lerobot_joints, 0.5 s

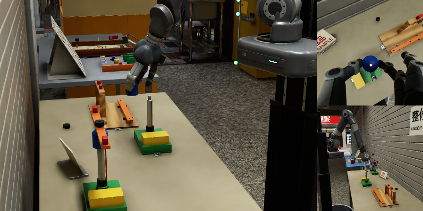R joints 58 29 7 135 22 -10 72, 369 -382 217, 27 -34 -90, -78 -62 0, 36, tips 0 -31 175, 30 95 176, 0 29 178, -30 95 176. Torso joints 883. Base. Camera 1268 1161 714, -52 -80 -31, -84 55 -1
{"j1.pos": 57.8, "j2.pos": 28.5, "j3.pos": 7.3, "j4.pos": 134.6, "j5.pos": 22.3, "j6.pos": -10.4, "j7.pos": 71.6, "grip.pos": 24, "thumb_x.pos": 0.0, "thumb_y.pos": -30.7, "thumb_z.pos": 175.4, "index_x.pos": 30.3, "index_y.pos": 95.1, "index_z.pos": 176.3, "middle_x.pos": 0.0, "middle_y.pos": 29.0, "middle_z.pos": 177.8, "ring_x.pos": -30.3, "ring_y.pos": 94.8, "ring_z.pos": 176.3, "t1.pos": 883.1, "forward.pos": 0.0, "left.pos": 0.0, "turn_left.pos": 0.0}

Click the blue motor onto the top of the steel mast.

{"j1.pos": 67.0, "j2.pos": 24.3, "j3.pos": 13.4, "j4.pos": 144.0, "j5.pos": 18.3, "j6.pos": -15.6, "j7.pos": 74.0, "grip.pos": 14, "thumb_x.pos": 0.0, "thumb_y.pos": -4.2, "thumb_z.pos": 165.6, "index_x.pos": 30.3, "index_y.pos": 94.7, "index_z.pos": 176.5, "middle_x.pos": 0.0, "middle_y.pos": -11.8, "middle_z.pos": 159.8, "ring_x.pos": -30.3, "ring_y.pos": 94.6, "ring_z.pos": 176.5, "t1.pos": 883.1, "forward.pos": -0.1, "left.pos": 0.0, "turn_left.pos": 0.0}
